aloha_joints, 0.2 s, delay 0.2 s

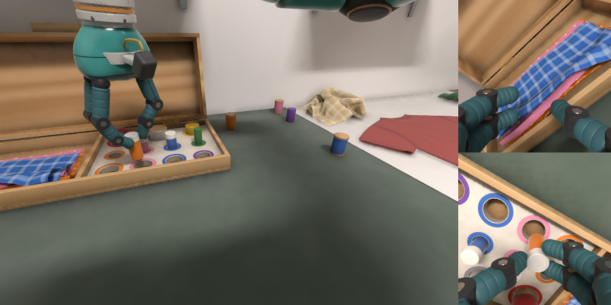R joints 91 36 -60 96 70 -94 -42, 510 -14 77, 12 5 -99, -45 89 -1, 12, tips 0 -14 146, 12 15 146, -12 15 147. L joints 15 3 8 139 11 -69 39, 485 243 84, 88 -10 -47, -41 -66 -63, 29, tips 0 24 145, 12 -23 147, -12 -23 147. Torso joints 415. Base. Head -24 30. Camera 183 -37 209, 79 -35 -50, -41 -91 0
[0.255, 0.058, 0.144, 2.433, 0.190, -1.211, 0.684, 0.23, 0.000, 0.024, 0.145, 0.012, -0.023, 0.147, -0.012, -0.023, 0.147, 1.592, 0.622, -1.050, 1.667, 1.214, -1.638, -0.727, 0.10, 0.000, -0.014, 0.146, 0.012, 0.015, 0.146, -0.012, 0.015, 0.147, 0.415, 0.000, 0.000, 0.000, -0.418, 0.524]

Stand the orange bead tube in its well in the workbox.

[0.255, 0.059, 0.145, 2.433, 0.191, -1.211, 0.684, 0.24, 0.000, 0.024, 0.145, 0.012, -0.024, 0.147, -0.012, -0.023, 0.146, 1.649, 0.497, -1.071, 1.455, 1.194, -1.598, -0.825, 0.00, 0.000, -0.009, 0.144, 0.012, 0.011, 0.145, -0.012, 0.009, 0.145, 0.415, 0.000, 0.000, 0.000, -0.418, 0.524]
